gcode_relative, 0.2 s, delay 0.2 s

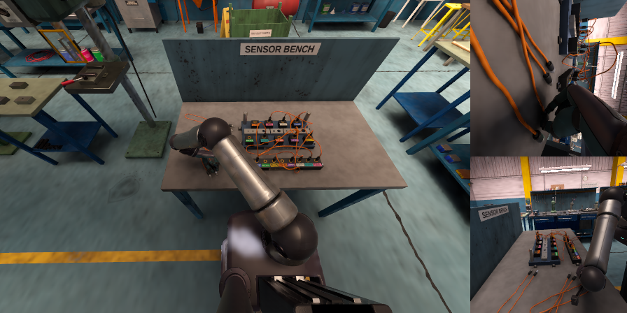R 408 263 13, -62 -34 -70, 47 -88 0, 3, tips 14 33 125, 15 60 127, 6 44 74, -10 40 66, -21 39 60. Base. Head 0 57. Camera 12 156 763, 54 0 -84, 0 -100 0

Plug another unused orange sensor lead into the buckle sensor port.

G91 G1 X0.0 Y0.0 Z0.0 A0.0 B0.0 C0.0 S0.0
M100 (thumb) 0.5 2.4 -1.1
M100 (index) 0.6 -1.9 -1.1
M100 (middle) 0.0 0.1 -1.7
M100 (ring) 0.0 0.0 -1.8
M100 (little) 0.3 0.5 -1.7
